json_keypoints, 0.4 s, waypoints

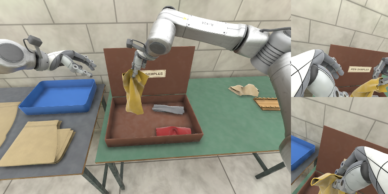R 638 -16 1184, 0 34 -94, 100 0 0, 0, tips 17 41 135, 25 54 136, 9 53 136, -11 46 60. L 618 163 1227, 0 -77 -64, -100 0 0, 40, tips 14 -23 134, 26 -79 135, 7 -79 135, -11 -43 71. Base. Camera 135 -7 1510, 72 -9 -69, -12 -99 0
{"right": {"points": [637.8, -57.1, 1296.9, 628.2, -16.1, 1184.1, 648.2, -16.2, 1184.1], "thumb": [16.9, 40.9, 135.1], "index": [24.9, 53.6, 135.5], "middle": [8.7, 53.0, 135.6], "ring": [-10.7, 46.3, 60.1]}, "left": {"points": [617.9, 254.7, 1304.4, 587.7, 162.8, 1227.4, 647.6, 162.7, 1227.3], "thumb": [14.0, -22.6, 134.3], "index": [25.7, -78.6, 135.3], "middle": [6.8, -78.8, 135.5], "ring": [-10.7, -43.5, 71.2]}, "base": [0.0, 0.0, 0.000]}

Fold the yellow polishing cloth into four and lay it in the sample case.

{"right": {"points": [637.9, -58.4, 1296.9, 628.2, -17.3, 1184.1, 648.2, -17.3, 1184.1], "thumb": [19.9, 64.9, 126.2], "index": [22.0, 42.3, 130.8], "middle": [5.6, 42.0, 129.4], "ring": [-10.7, 45.5, 60.7]}, "left": {"points": [618.1, 253.7, 1304.7, 587.8, 161.9, 1227.5, 648.0, 161.8, 1227.4], "thumb": [14.4, -22.3, 134.4], "index": [25.6, -78.9, 135.3], "middle": [6.7, -78.9, 135.4], "ring": [-10.8, -43.5, 71.3]}, "base": [8.3, 39.2, -0.054]}
